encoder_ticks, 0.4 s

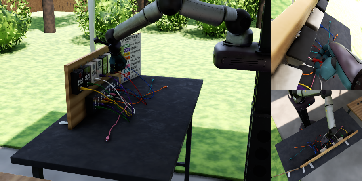R joints -34 75 -50 67 22 53 99, 669 -2 173, 14 11 -98, -10 -99 -13, 1, tips 15 35 106, 18 56 108, 7 45 63, -10 44 56, -22 42 51. Torso joints 902. Base. Camera 82 1642 645, 26 -92 -31, -96 -27 0
1664,2906,1480,2807,2303,2652,3171,1,15,35,106,18,56,108,7,45,63,-10,44,56,-22,42,51,902,0,0,2048

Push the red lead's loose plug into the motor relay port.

1674,2915,1477,2783,2310,2677,3201,0,17,43,102,20,47,103,7,45,63,-11,44,55,-21,41,51,902,0,0,2048
